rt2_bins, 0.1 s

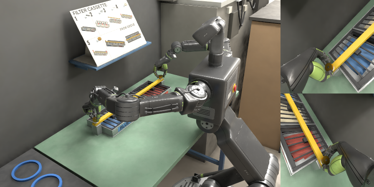R 476 -318 97, 0 0 -100, 90 43 1, 23, tips 14 27 124, 24 65 125, 6 65 125, -10 43 56, -22 41 51. L 548 301 100, 0 1 -100, -95 32 0, 23, tips 16 -28 124, 24 -64 125, 6 -66 125, -10 -43 56, -22 -42 51. Base. Camera -327 1231 915, 47 -74 -48, -86 -51 -5

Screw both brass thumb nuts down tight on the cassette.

0 128 128 128 129 127 114 233 128 128 128 128 128 128 128 128 128 128 128 128 128 128 128 128 128 128 127 128 113 235 128 127 128 128 128 128 128 128 128 128 128 128 128 128 128 128 128 128
